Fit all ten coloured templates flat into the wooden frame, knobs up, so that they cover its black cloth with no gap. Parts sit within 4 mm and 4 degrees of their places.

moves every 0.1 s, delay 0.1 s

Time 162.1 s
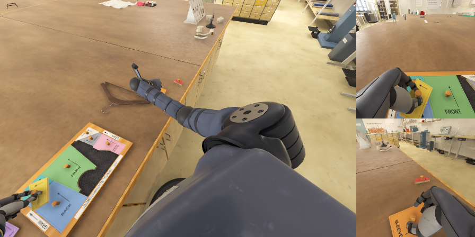C555 R465637413476579557593500538024t515520624i515574625m506543574r490540566l478540559e517609327 L379628256514581557597501475002t515465624i516441625m507455563r490457556l478458551e437619159

L531500512500528499500
L530500512500527499500
L530501513500527499500
R500500500 L526500512500527499500
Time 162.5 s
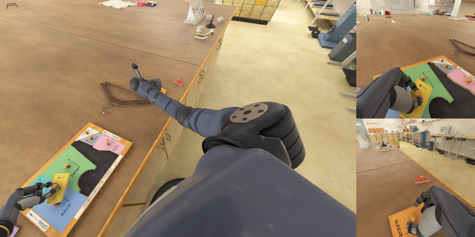C555 R465637413476579557593500538024t515520624i515574625m506543574r490540566l478540559e517609327 L394628261536581546579500438002t515465624i516441625m507455563r490457556l478458551e429612153

L523500511500527500500
L526502512500527500500
L530505513500526499500
L530510512500520499500
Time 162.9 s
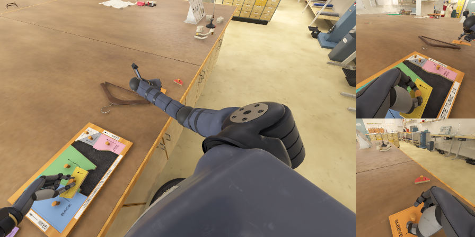C555 R465637413476579557593500538024t515520624i515574625m506543574r490540566l478540559e517609327 L405629265550581531552500415002t515465624i516441625m507455563r490457556l478458551e421608155

L526516511500512500500
L516517506500505500500t501490497i501509497
L506515502t501494498i501506498
L501509500t501495499i501504499m500500501r500500501l501501501
